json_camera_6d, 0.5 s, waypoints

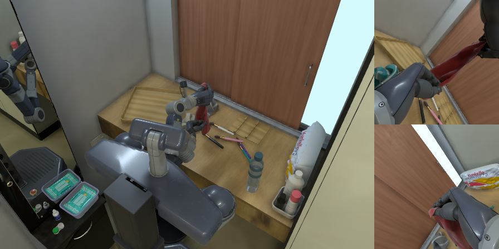R 92 -181 1590, 14 -53 84, 99 9 -11, 0, tips 16 43 126, 22 53 126, 5 49 126, -12 47 122, -28 49 110. L 84 -9 1672, 78 -30 55, 61 57 -55, 0, tips 14 -40 125, 20 -51 126, 3 -48 126, -13 -47 122, -28 -49 110. Base. Camera 2235, -1 -70 -72
{"right": {"position": [0.092, -0.181, 1.590], "rotation": [0.014, -0.844, -0.537, 0.990, 0.086, -0.109], "gripper": 0.000, "thumb": [0.016, 0.043, 0.126], "index": [0.022, 0.053, 0.126], "middle": [0.005, 0.049, 0.126], "ring": [-0.012, 0.047, 0.122], "little": [-0.028, 0.049, 0.110]}, "left": {"position": [0.084, -0.009, 1.672], "rotation": [0.147, -0.764, -0.629, 0.611, 0.570, -0.549], "gripper": 0.000, "thumb": [0.014, -0.040, 0.125], "index": [0.020, -0.051, 0.126], "middle": [0.003, -0.048, 0.126], "ring": [-0.013, -0.047, 0.122], "little": [-0.028, -0.049, 0.110]}, "base": [0.000, 0.000, 0.000]}

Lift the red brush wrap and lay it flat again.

{"right": {"position": [0.142, -0.134, 1.547], "rotation": [-0.030, -0.921, -0.388, 0.999, -0.022, -0.025], "gripper": 0.000, "thumb": [0.017, 0.070, 0.114], "index": [0.020, 0.036, 0.120], "middle": [0.005, 0.041, 0.122], "ring": [-0.012, 0.048, 0.122], "little": [-0.028, 0.050, 0.109]}, "left": {"position": [0.033, -0.011, 1.621], "rotation": [0.366, -0.684, -0.630, 0.300, 0.728, -0.616], "gripper": 0.000, "thumb": [0.017, -0.065, 0.115], "index": [0.019, -0.036, 0.120], "middle": [0.005, -0.040, 0.122], "ring": [-0.013, -0.047, 0.122], "little": [-0.028, -0.049, 0.110]}, "base": [0.000, 0.000, 0.000]}
